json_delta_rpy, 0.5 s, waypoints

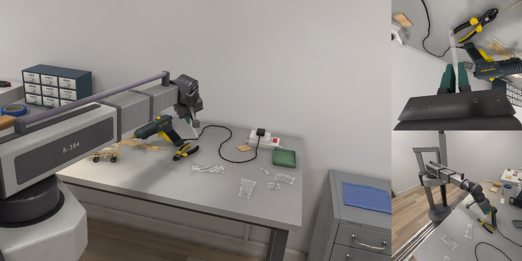R 732 313 172, 42 37 -83, -91 25 -34, 10. Base. Camera -108 -730 694, 59 70 -39, 78 -62 7

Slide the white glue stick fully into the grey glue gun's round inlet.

{"arm": {"position": {"x": 61.8, "y": 30.4, "z": 5.0}, "rotation": {"roll": 16.8, "pitch": 31.9, "yaw": -22.0}, "grip": 0.00}, "base": {"forward": -0.1, "left": 0.1, "turn_left": 0.0}}
